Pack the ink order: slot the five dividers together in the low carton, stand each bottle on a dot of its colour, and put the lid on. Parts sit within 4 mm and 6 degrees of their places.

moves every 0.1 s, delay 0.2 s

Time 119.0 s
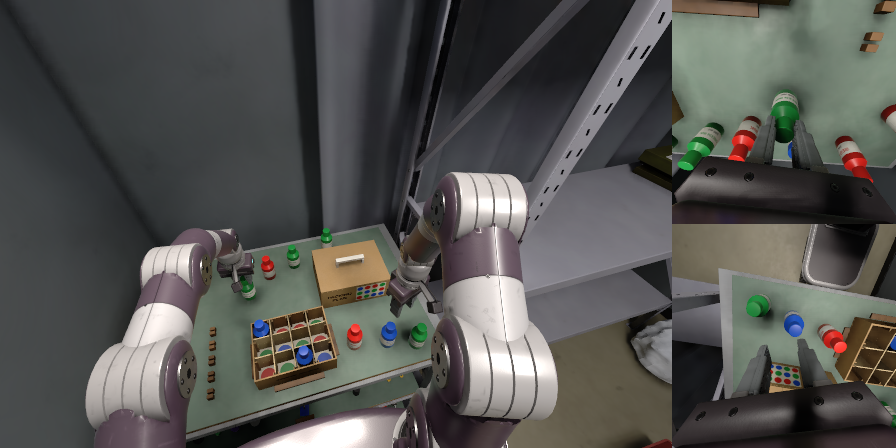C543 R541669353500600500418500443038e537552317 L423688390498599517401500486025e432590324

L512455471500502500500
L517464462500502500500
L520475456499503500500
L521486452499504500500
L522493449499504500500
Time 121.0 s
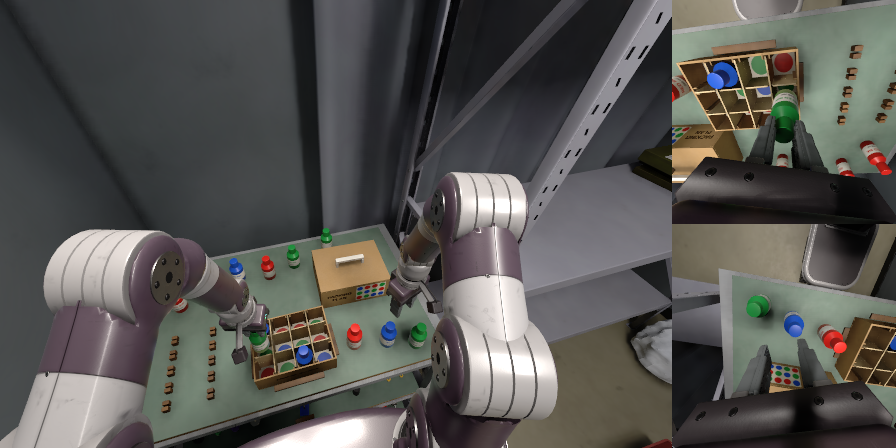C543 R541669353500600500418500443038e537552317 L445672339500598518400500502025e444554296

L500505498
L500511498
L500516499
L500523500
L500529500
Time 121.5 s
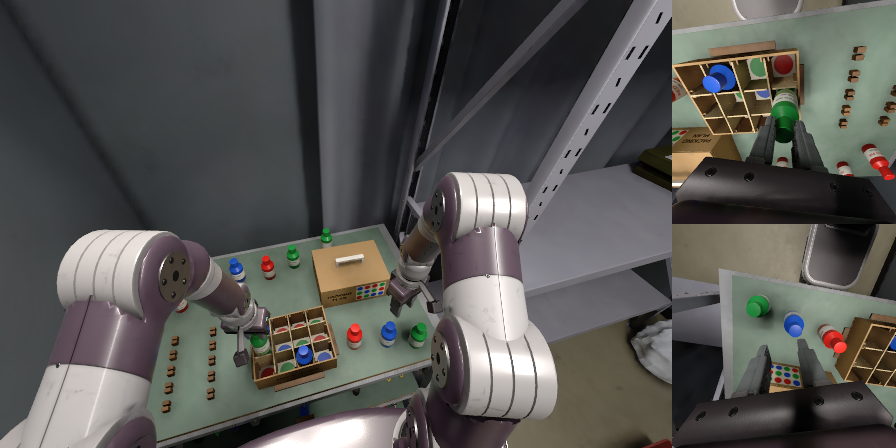C543 R541669353500600500418500443038e537552318 L445676339500598517400500502025e444555298

L500529499
L499525498
L499516498
L500508498
Le501500515
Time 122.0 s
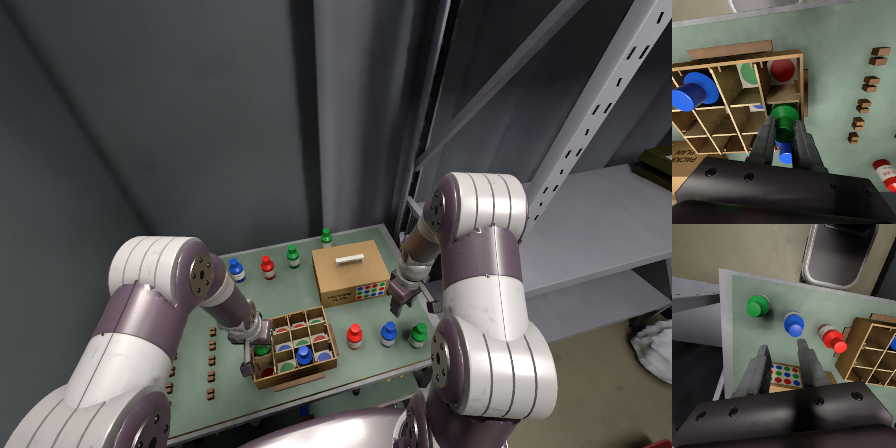C543 R541669353500600500418500443038e537552317 L445690339500599517400500502025e444567306

Le501499516
L500502499
Le501498516
Le501498516
hold
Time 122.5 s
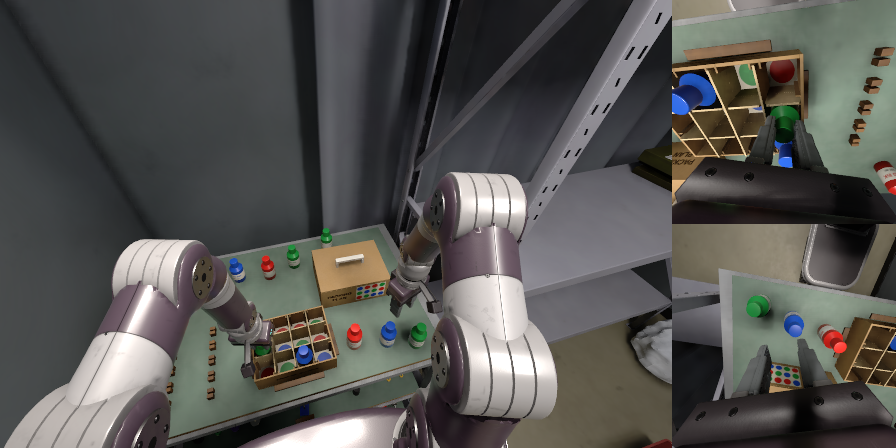C543 R541669353500600500418500443038e537552318 L445691339500598518400500502025e444568307

hold
L500502498500500500513
L500500498
L500493498
L500483500
L495481501501499500500
L488484505501496500500
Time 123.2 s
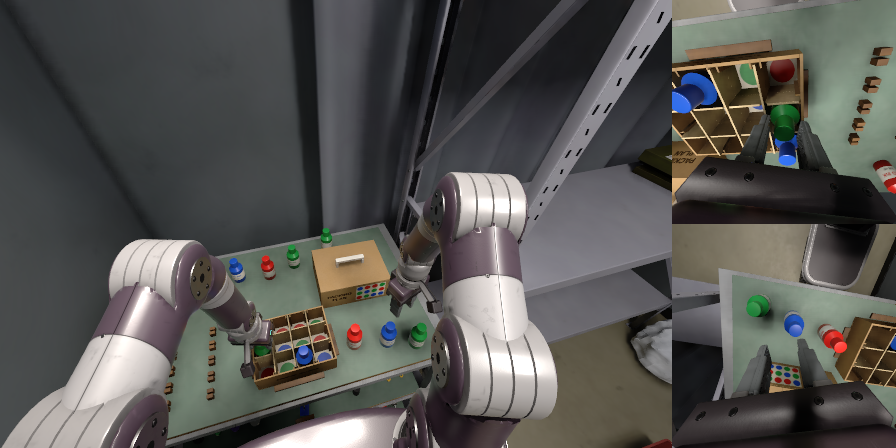C543 R541669353500600500418500443038e537552317 L445689339500598518400500502038e444567306

L474489512501492500500
L461491520501489500510
L453494523501488500500
L450496525501487500500
L449497524502487501500
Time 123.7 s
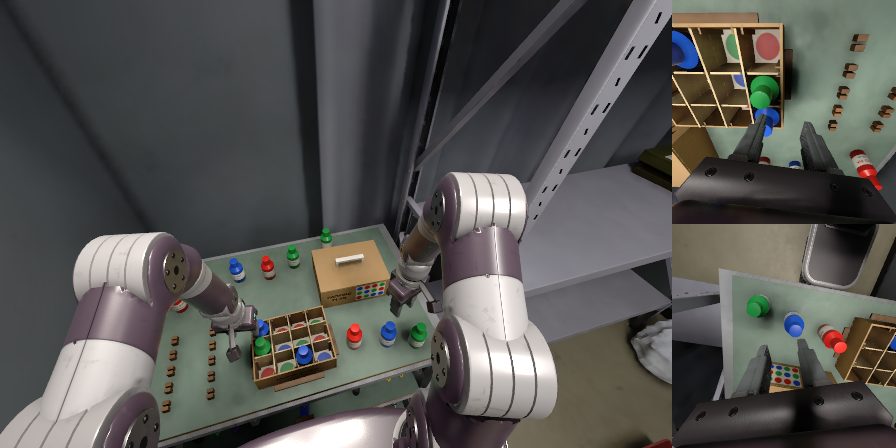C543 R541669353500600500418500443038e537552318 L432683346498598519401500490048e438563304

L449498524502488501500
L449498525502489501500
L449499525502490501500
L449499525502490501500
L449499525502491502500
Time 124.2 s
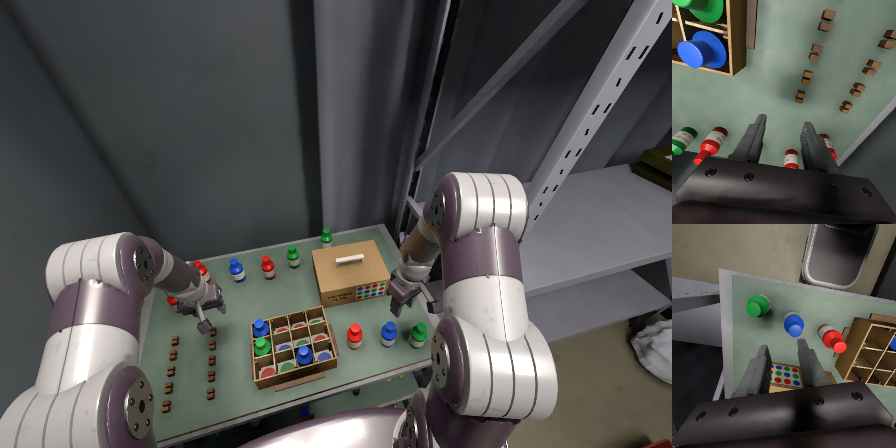C543 R541669353500600500418500443038e537552317 L406682360494598521405501468048e424568308

L450499524502492502500
L451499524502493501500
L452499524502493501500
L456499521502494502500
L467499516501496502500
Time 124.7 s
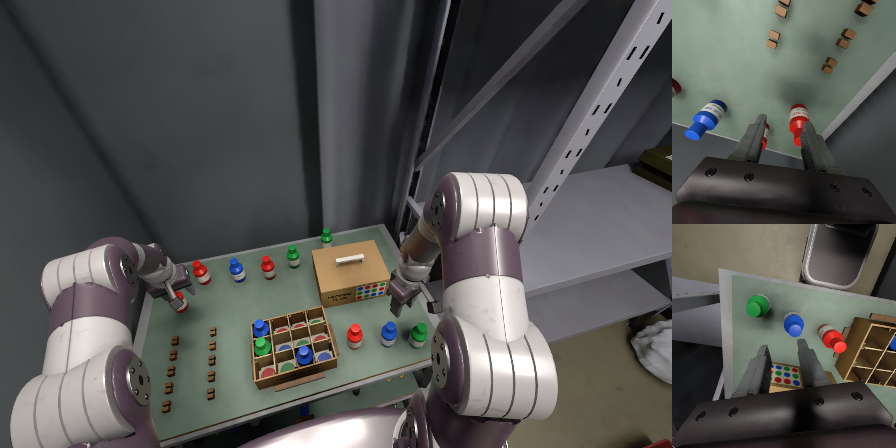C543 R541669353500600500418500443038e537552317 L380682374490597522411501454048e412580313

L480498510501498501500
L490498504
hold
hold
hold
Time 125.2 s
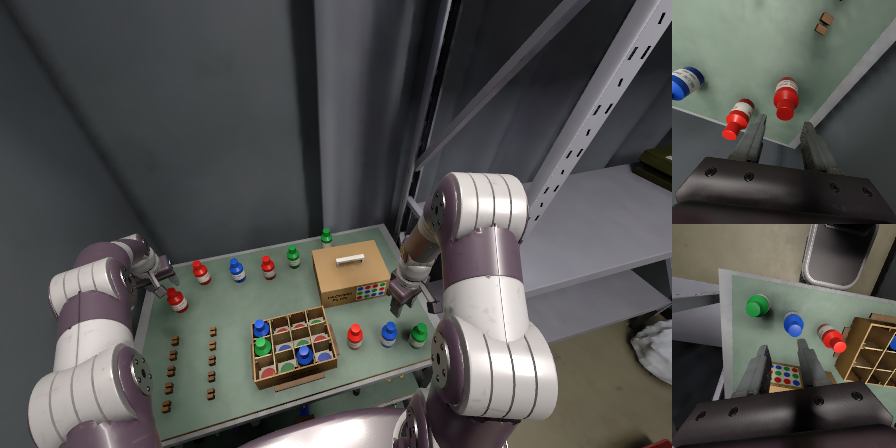C543 R541669353500600500418500443038e538552317 L367682380488597522413501450048e405590315

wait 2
L501500499
L502499500
hold
L501499499
hold
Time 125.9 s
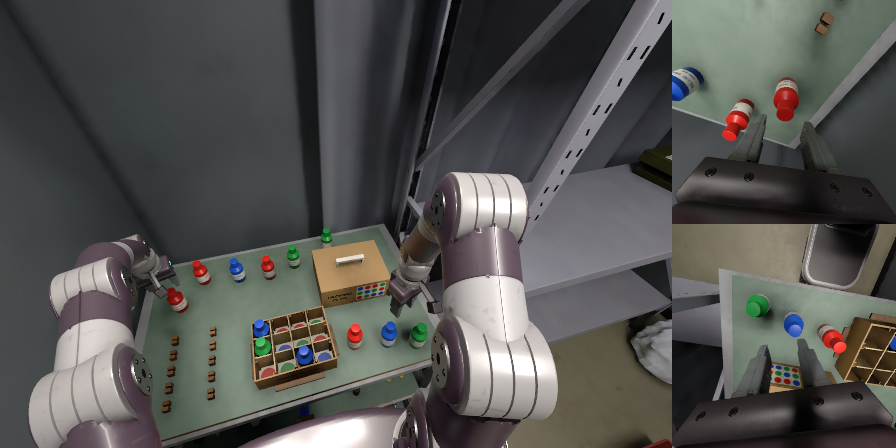C543 R541669353500600500418500443038e538552317 L367682380487597523413500450048e405590316

hold
L500505499
L500512499500499500500
L499517499
L499518499
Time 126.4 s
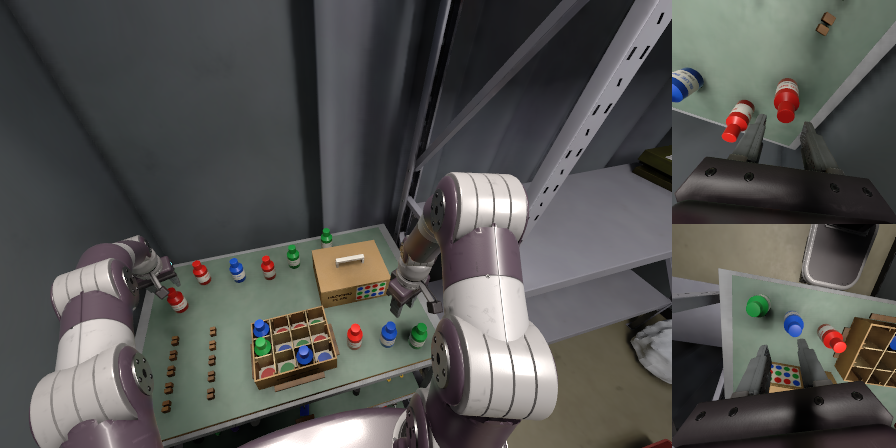C543 R541669353500600500418500443038e538552317 L367684380487597522414500450048e405591316

L500516499
L501512499
L501506498
hold
hold
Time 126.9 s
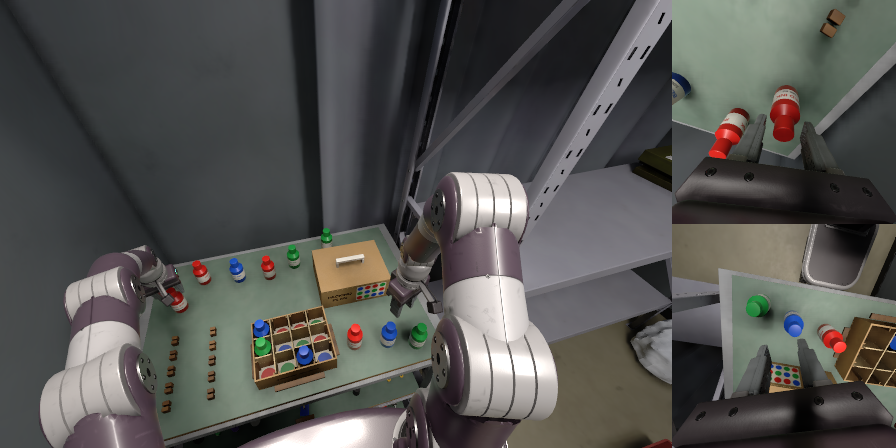C543 R541669353500600500418500443038e538552317 L367692380487597522414500449048e404598317

L501499499500500501474
hold
L500499500
hold
hold
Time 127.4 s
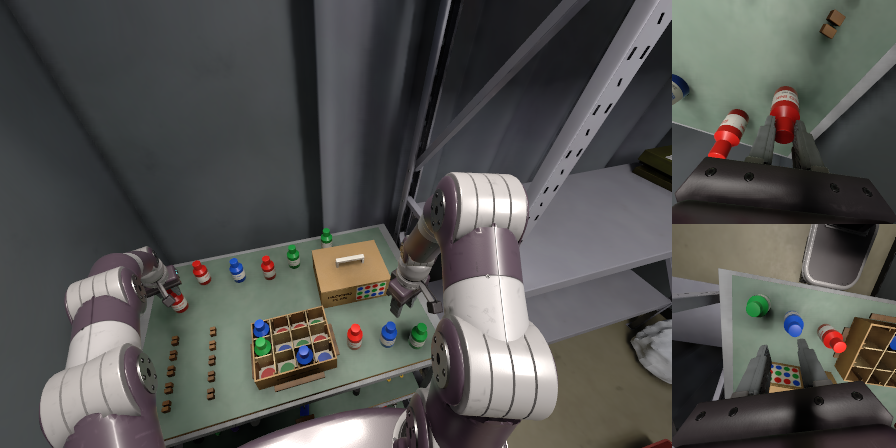C543 R541669353500600500418500443038e538552317 L367693380486597522414499449026e404598317

L501499499500500500495
hold
hold
hold
L500490498
L502479498
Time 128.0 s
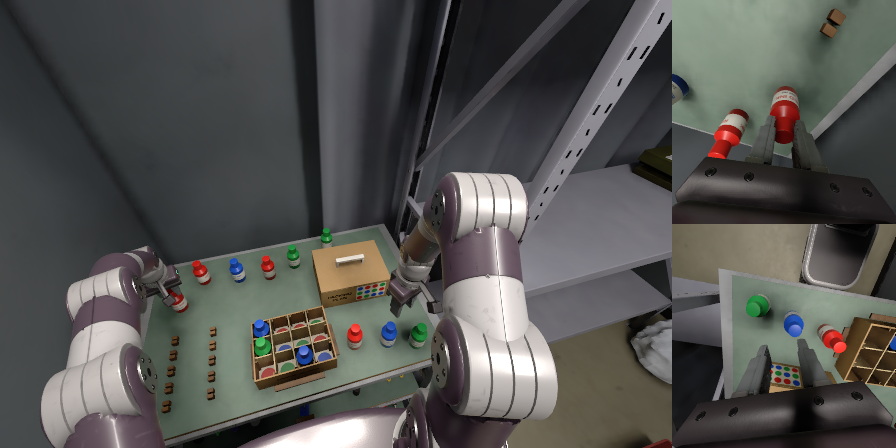C543 R541669353500600500418500443038e538552317 L367693380486597522414499449026e404598317

L506465495501501500500
L513456491
L522455485500502499500
L530460479499504499500
L537469475499505500500
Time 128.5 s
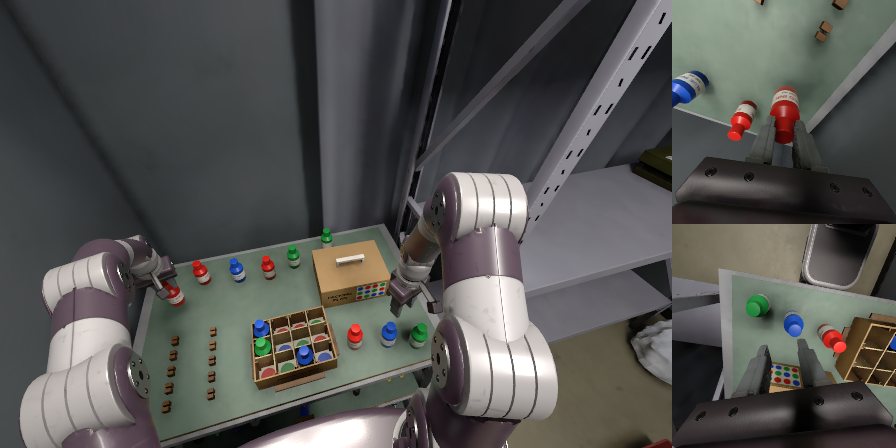C543 R541669353500600500418500443038e538552317 L371677378486596524413500450026e407586314

L542476473499505500500
L544483471499505499500
L545488469499506499500
L546492469499507499500
L546495469499508499500
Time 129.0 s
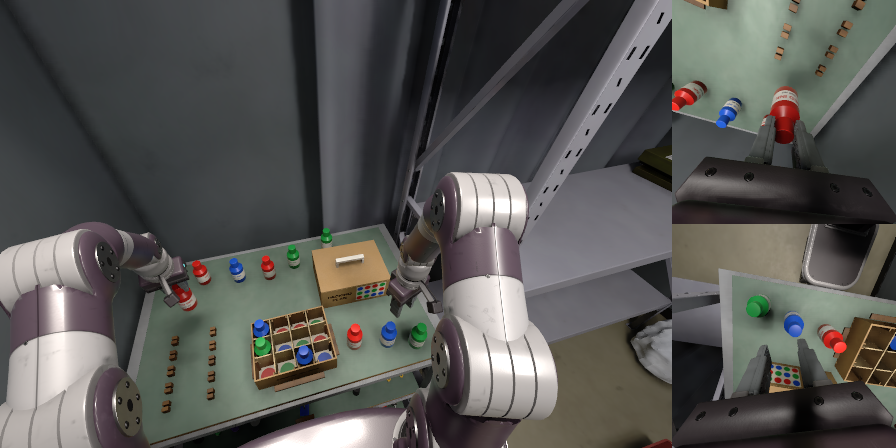C543 R541669353500600500418500443038e537552317 L391664364489596524409500458026e418563304

L546498469500509499500
L547499469500510500500
L547500469499510500500
L547500468499511499500
L546500469499512499500
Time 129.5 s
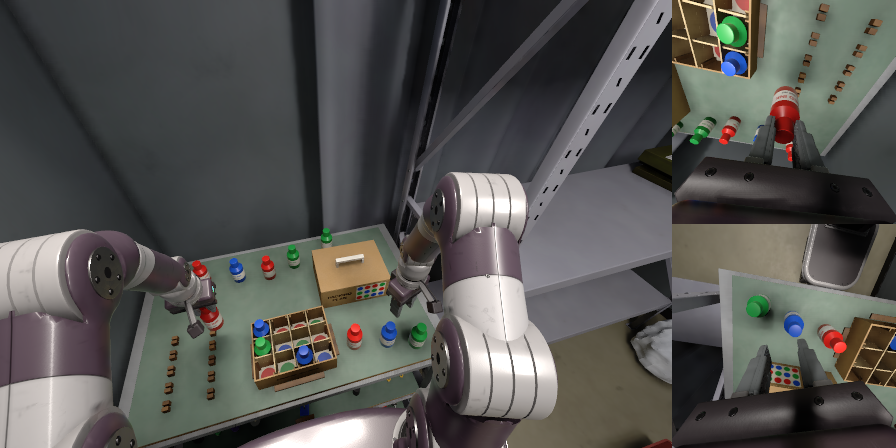C543 R541669353500600500418500443038e537552317 L416662348492596526404499473026e430552293

L546501469499513499500
L547502469500514499500
L544502471500515499500
L536502477499512500500
L526504484499509500500
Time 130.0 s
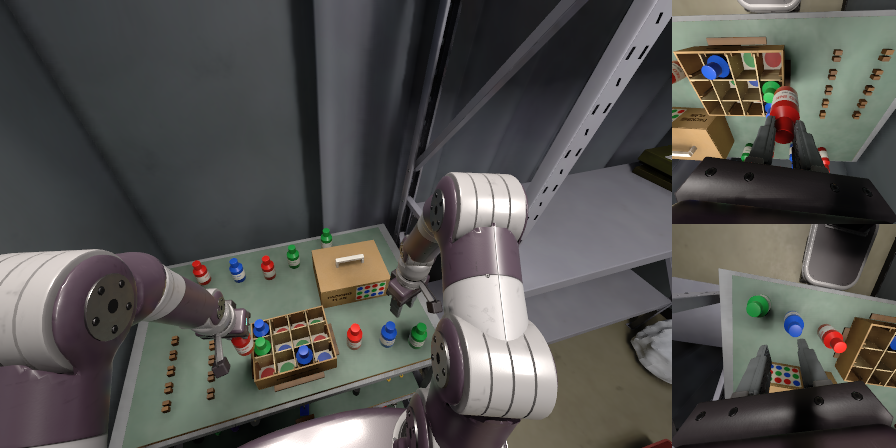C543 R541669353500600500418500443038e537552318 L440663332499596527400500496026e441547283

L515509490
L506514496500502499500
L502516499
L500516499e502510518
L500509499e501506512
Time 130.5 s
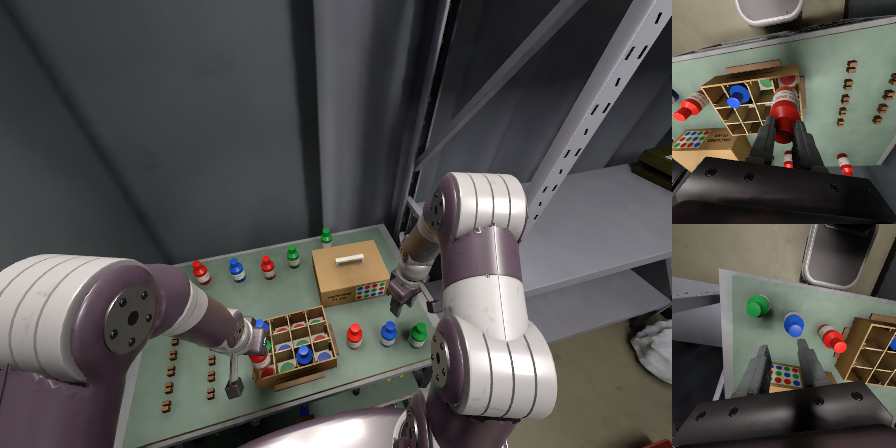C543 R541669353500600500418500443038e537552318 L449668326502597526400500507026e445548283

Le501502505
L500499498
hold
hold
hold
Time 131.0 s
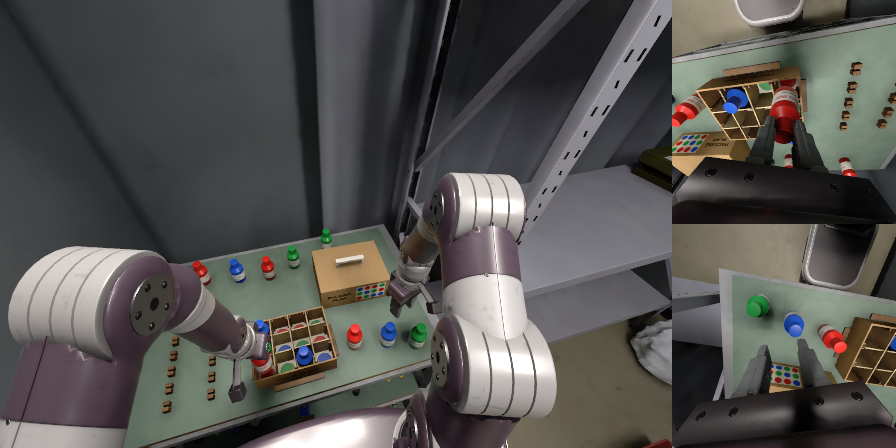C543 R541670353500600500418500443038e537552318 L449672326502597526400500507026e446551288

L499503499
L499507498
L500512498
L500516499
L500523499
L500529499
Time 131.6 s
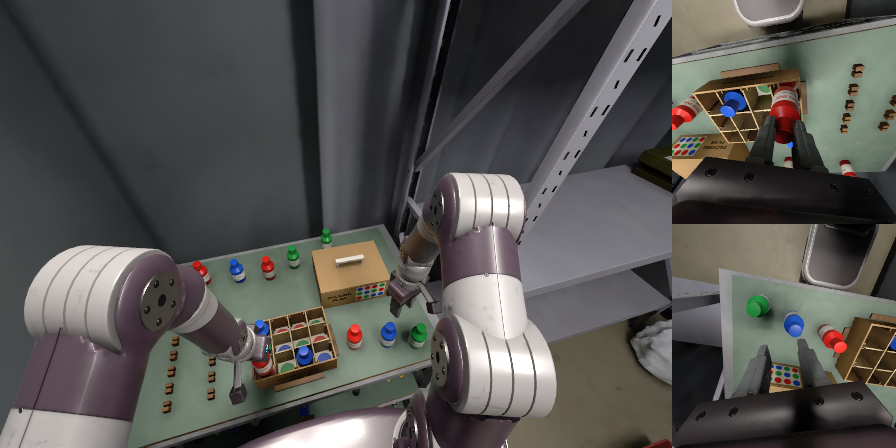C543 R541670353500600500418500443038e537552318 L449676326502597526400500508026e446553290

L500529499
L499524499
L499516498
L500508498
L500503498
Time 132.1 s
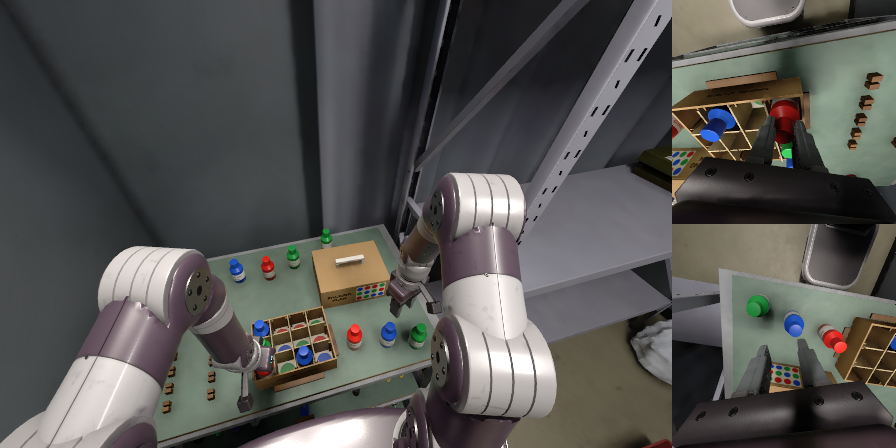C543 R541670353500600500418500443038e537552318 L449690326502597526400500507026e446566301

L500502499500500500500
hold
hold
L500502499500500500512
L500500499
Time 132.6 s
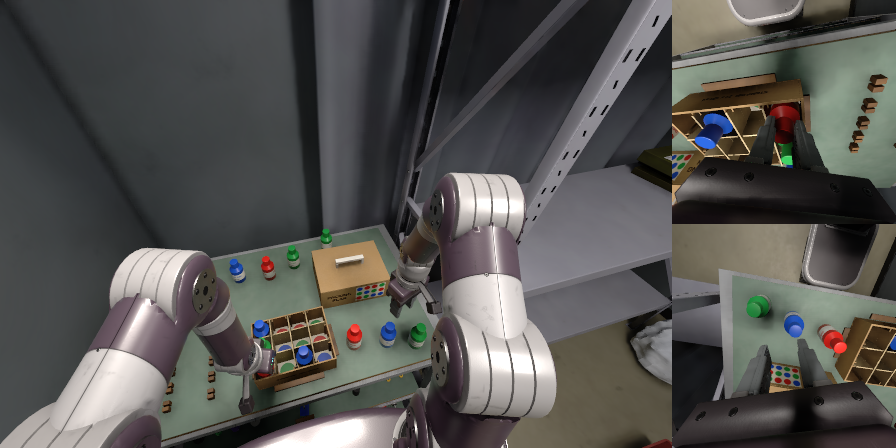C543 R541670353500600500418500443038e537552318 L448692326502596526400500508026e447567302

L500492499
L499483500
L499482504
L498484512501499500500
L495487527501498500500
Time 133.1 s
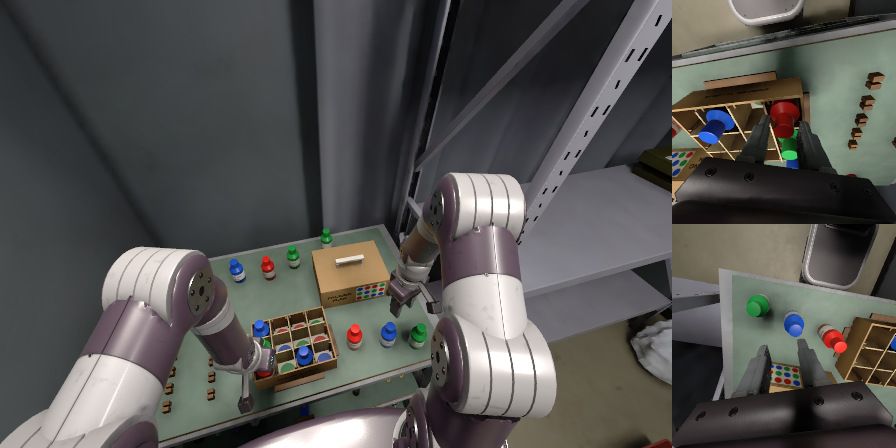C543 R541670353500600500418500443038e537552318 L449689326502596526400500508038e447564300

L493491541501497500510
L492494549501497500500
L491495553502497500500
L491496553502497500500
L491497553502497500500
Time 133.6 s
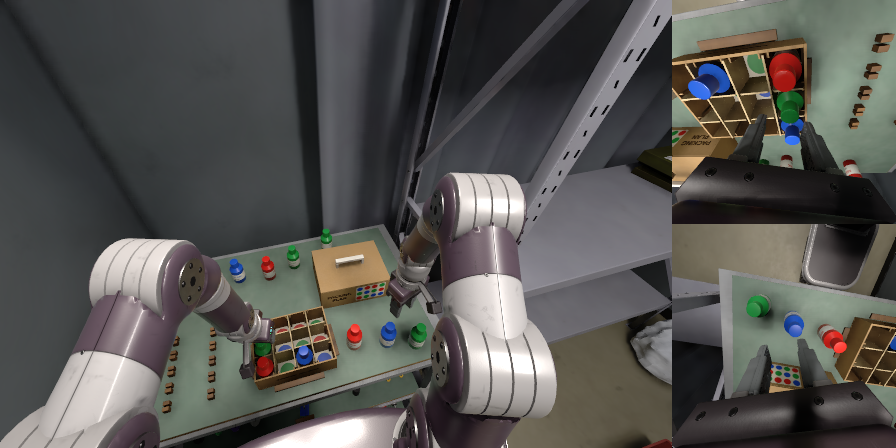C543 R541670353500600500418500443038e537552318 L446683343501596528400500504048e445563302

L491498553502498500500
L491498553503498500500
L491498553503498500500
L491498553502498500500
L491499553502498500500
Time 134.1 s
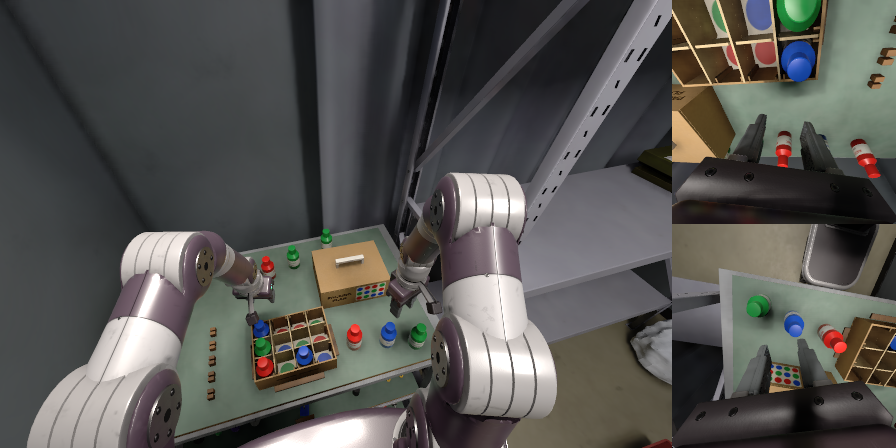C543 R541670353500600500418500443038e537552318 L442682373500595530400500499048e442572313

L492499553503499500500
L492499551503499500500
L493498547503499500500
L495499534
L497499521
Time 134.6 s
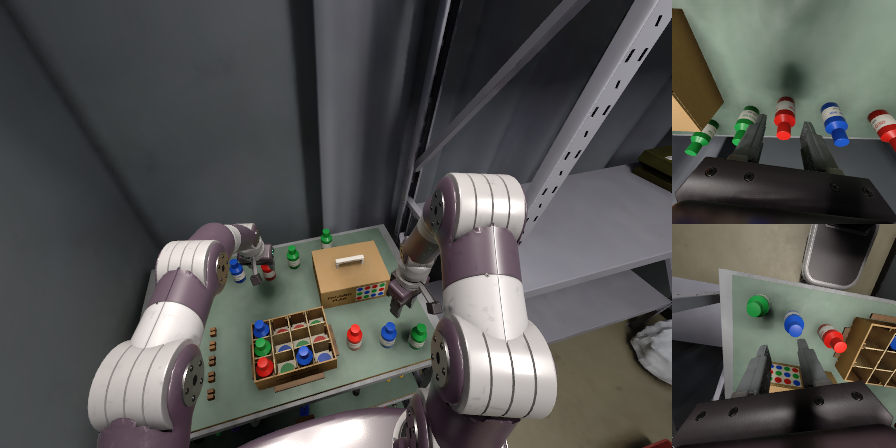C543 R541670353500600500418500443038e537552317 L437682402499595532400500496048e440589325

L498499510
hold
hold
hold
hold
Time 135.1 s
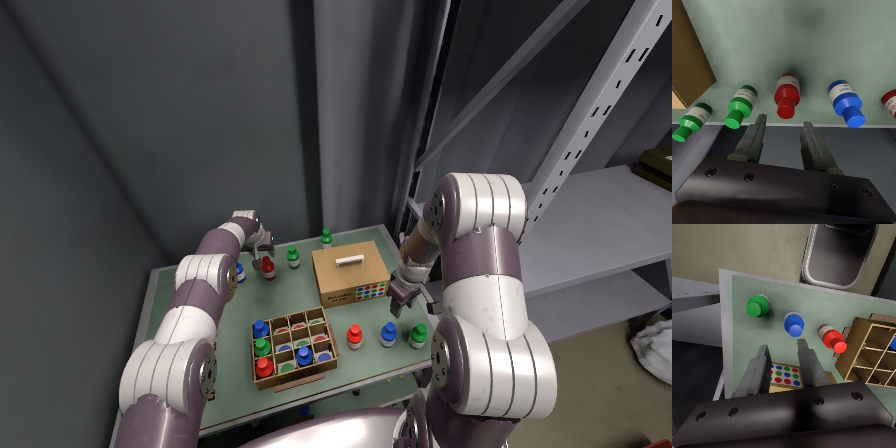C543 R541670353500600500418500443038e537552317 L436682413499594534400500496048e439601329

hold
L499499498
hold
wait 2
L499505499
L499512499500499500500
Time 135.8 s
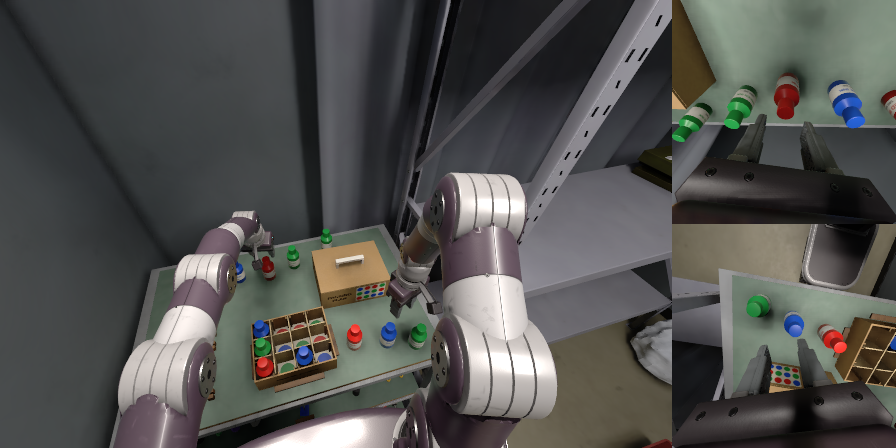C543 R541670353500600500418500443038e537552317 L435682412499594534400500496048e439601329

L499517499
L499517500
L499516499
L500512499501500500500
L500506498
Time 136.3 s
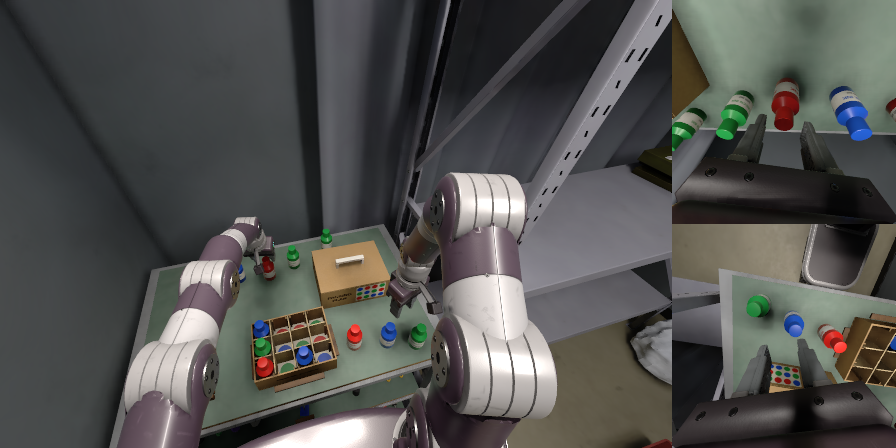C543 R541670353500600500418500443038e537552317 L435689413499594534400500495048e439607329

hold
hold
L500499499500500500475
hold
hold
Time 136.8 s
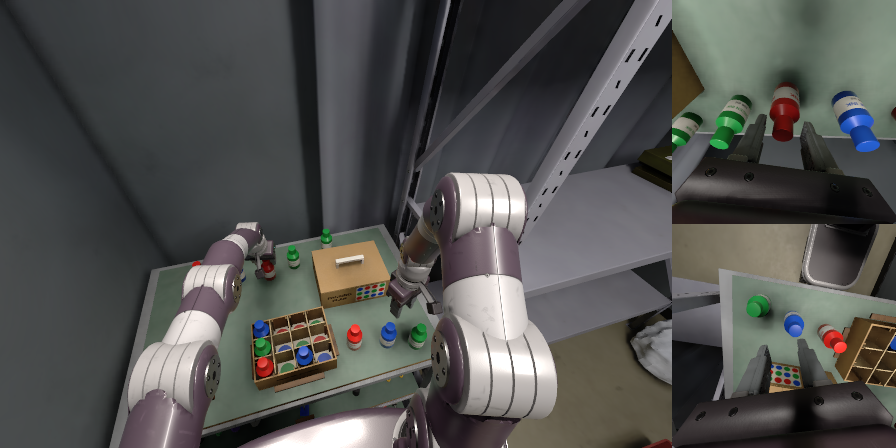C543 R541670353500600500418500443038e537552317 L435693413498594534400500495048e439610329

L499499498500500500495
hold
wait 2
L500490498
L501479497
L505466491500501500500
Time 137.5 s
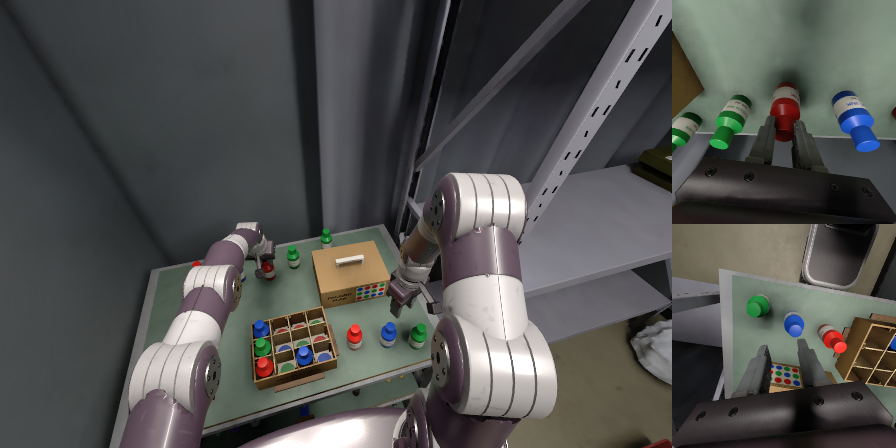C543 R541670353500600500418500443038e537552317 L435693413498594534400500495026e439610329

L509460483500502500500
L516461472500503500500
L522470463500504500500
L525479457499505500500
L527487454499505500500
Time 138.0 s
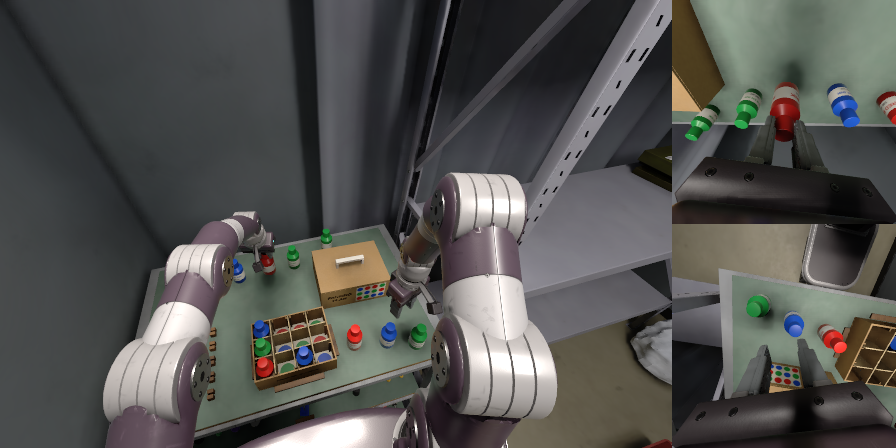C543 R541670353500600500418500443038e537552317 L439677406499594535400500498026e441589325

L528493453499506500500
L529497452499507500500
L529500452499507500500
L528501453499507500500
L527501455499508500500
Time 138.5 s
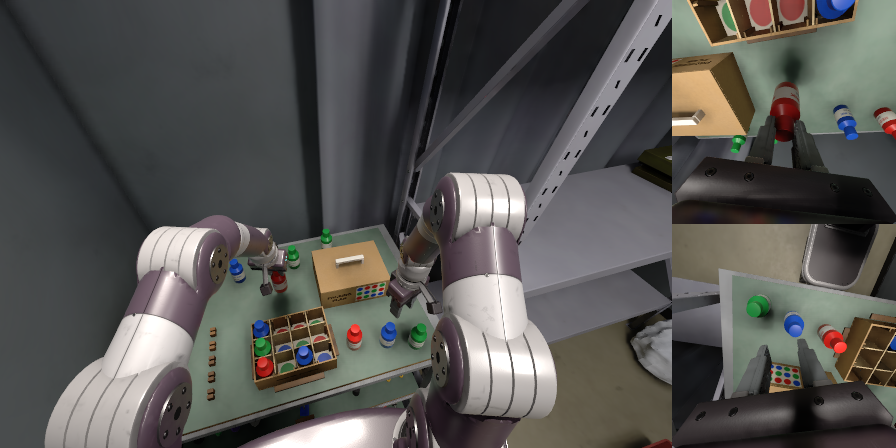C543 R541670353500600500418500443038e537552318 L453670383502594535400500508026e448568312

L524502459499508500500
L518503469499506500500
L512503481500504499500
L506502490
hold
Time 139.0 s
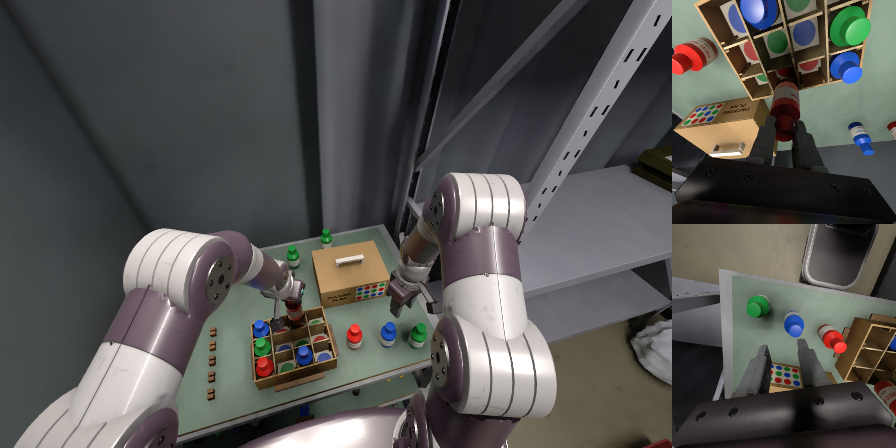C543 R541670353500600500418500443038e537552318 L466671362506594534402499521026e454561302

L500499498
hold
hold
L498501499
L497505500
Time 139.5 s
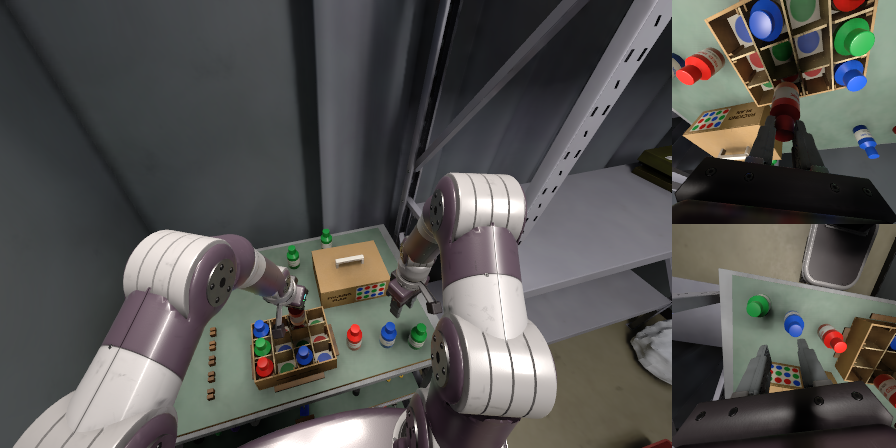C543 R541670353500600500418500443038e537552318 L468672359508594534403500522026e454560301

L498511500
L499517499
L500524499500500500500
L500529499
L500529498
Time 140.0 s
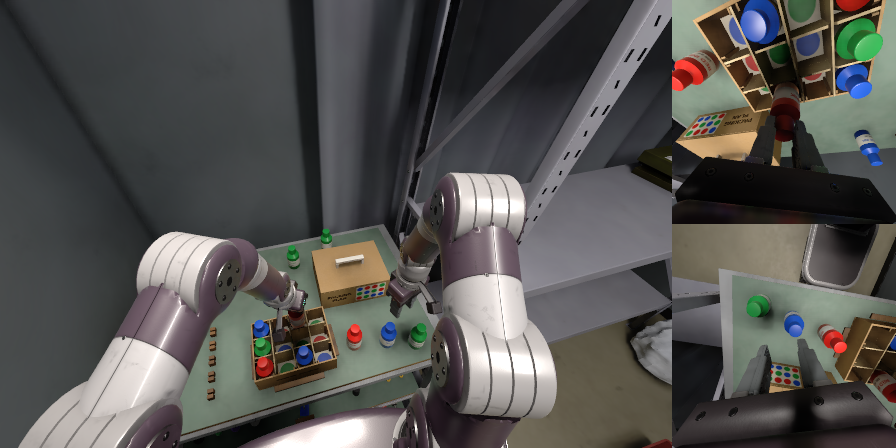C543 R541670353500600500418500443038e537552318 L467679360508594534403500522026e455564304

L499525498
L499516499
L499508498
hold
hold
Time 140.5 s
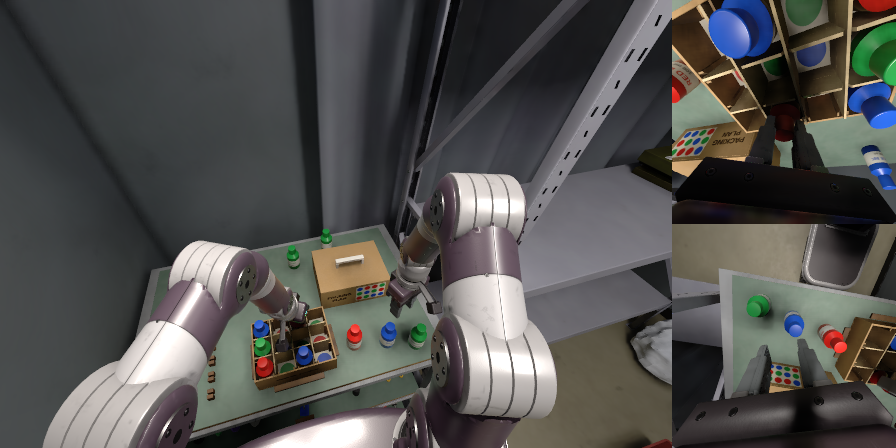C543 R541670353500600500418500443038e537552318 L467692360508594534403500522026e456574310

L500501498
hold
hold
L500501498500500500512
L500499498
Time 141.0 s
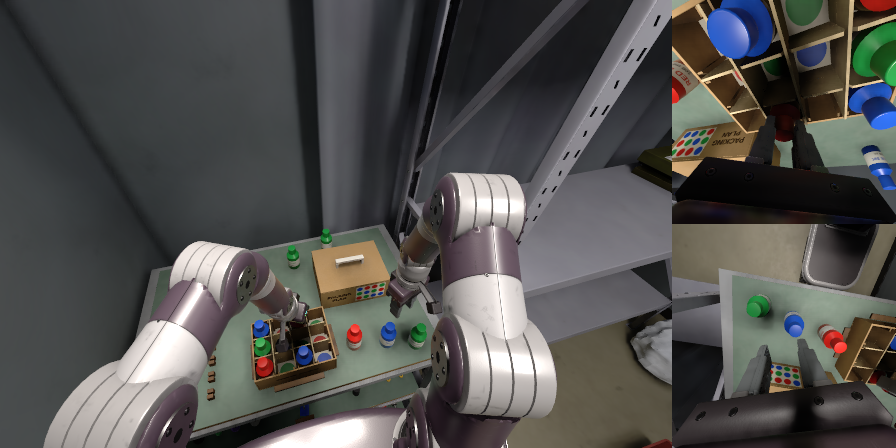C543 R541670353500600500418500443038e537552318 L467692360508594534403500522026e456575311

L500491498
L499483499
L495481502500498500500
Re500500499 L488484508499496500500e494488505
L477488519500494500500
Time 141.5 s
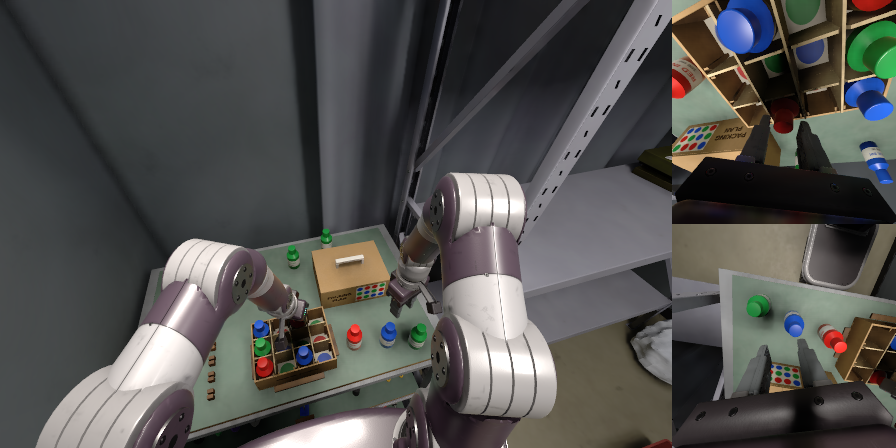C543 R541670353500600500418500443038e537552318 L467687360508594534402500522038e456572309

L466492528500491500510
L458494533500489500500
L455495535500489500500
L454497535501490501500
L455497535501490501500
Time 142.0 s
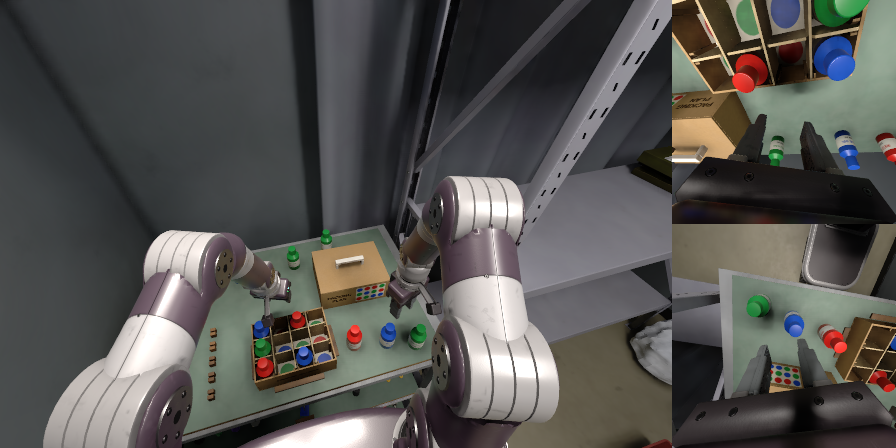C543 R541671353500600500418500443038e537553318 L451683373503594534400500507048e448571313

L455498536501490500500
L455498536501491500500
L455499536500492501500
L456499535500493501500
L458498534501493500500
